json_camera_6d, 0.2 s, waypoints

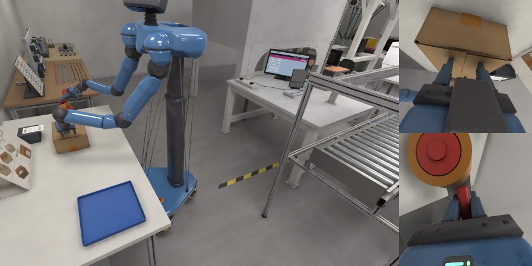R -1083 -261 1673, -75 64 -17, -13 -40 -91, 26. L -819 -3 1317, -33 43 84, -86 22 -46, 56. Base. Camera 870, 6 -84 -53
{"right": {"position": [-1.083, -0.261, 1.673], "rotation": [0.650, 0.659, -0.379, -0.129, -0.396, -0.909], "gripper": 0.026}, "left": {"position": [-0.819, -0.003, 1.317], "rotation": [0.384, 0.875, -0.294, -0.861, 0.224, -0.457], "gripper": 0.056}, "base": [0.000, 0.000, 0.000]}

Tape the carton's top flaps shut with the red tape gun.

{"right": {"position": [-1.050, -0.270, 1.597], "rotation": [0.665, 0.742, 0.083, 0.309, -0.172, -0.936], "gripper": 0.000}, "left": {"position": [-0.820, 0.002, 1.321], "rotation": [0.384, 0.876, -0.292, -0.861, 0.225, -0.457], "gripper": 0.056}, "base": [0.000, 0.000, 0.000]}
